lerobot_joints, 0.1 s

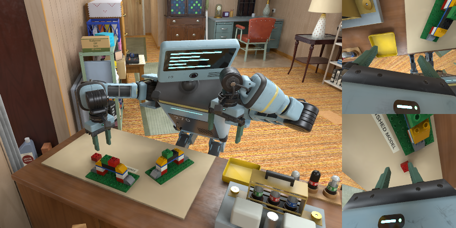R joints 143 39 -84 91 -80 104 -23, 579 -219 89, 1 0 -100, 97 -24 1, 47. L joints 156 51 -76 109 119 -115 47, 444 250 200, 0 -1 -100, -34 -94 1, 110. Torso joints 185. Base. Camera 1234 415 682, -80 -39 -46, -44 90 0
{"right_j1.pos": 142.8, "right_j2.pos": 39.2, "right_j3.pos": -83.9, "right_j4.pos": 90.8, "right_j5.pos": -80.1, "right_j6.pos": 103.7, "right_j7.pos": -22.7, "right_grip.pos": 43, "left_j1.pos": 155.8, "left_j2.pos": 50.6, "left_j3.pos": -75.6, "left_j4.pos": 108.6, "left_j5.pos": 119.3, "left_j6.pos": -115.0, "left_j7.pos": 47.1, "left_grip.pos": 100, "t1.pos": 185.2, "forward.pos": 0.0, "left.pos": 0.0, "turn_left.pos": 0.0}

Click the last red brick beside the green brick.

{"right_j1.pos": 140.1, "right_j2.pos": 43.0, "right_j3.pos": -83.8, "right_j4.pos": 90.6, "right_j5.pos": -82.6, "right_j6.pos": 102.6, "right_j7.pos": -39.2, "right_grip.pos": 43, "left_j1.pos": 155.9, "left_j2.pos": 50.6, "left_j3.pos": -75.6, "left_j4.pos": 108.6, "left_j5.pos": 119.4, "left_j6.pos": -115.1, "left_j7.pos": 47.1, "left_grip.pos": 100, "t1.pos": 185.2, "forward.pos": 0.0, "left.pos": -0.1, "turn_left.pos": 0.0}
